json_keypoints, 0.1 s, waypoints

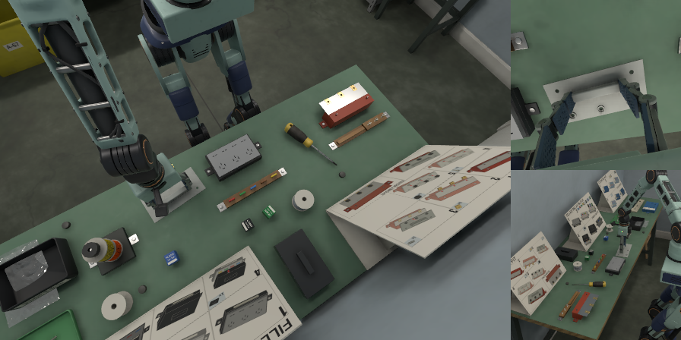R 438 -305 24, 0 0 -100, 10 -99 0, 79. Base. Camera 681 -218 701, -26 21 -94, 52 85 5
{"arm": {"points": [437.1, -305.3, 144.1, 432.6, -256.3, 24.0, 442.7, -354.6, 24.2]}, "base": [0.0, 0.0, 0.000]}

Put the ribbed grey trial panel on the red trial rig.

{"arm": {"points": [438.0, -304.9, 143.9, 434.1, -265.7, 23.7, 441.2, -345.2, 24.0]}, "base": [-0.3, 0.3, 0.000]}
